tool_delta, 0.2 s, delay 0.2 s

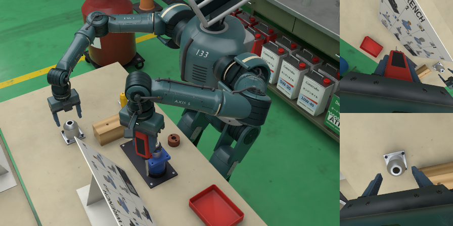R -412 1063 1114, 0 100 0, 85 -1 53, 80. L -77 791 724, 1 100 2, -88 0 48, 42. Base. Camera 1163, 0 68 73, 100 1 0

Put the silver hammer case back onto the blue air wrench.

R501501552500500500500 L500500499500500500485 B500500500
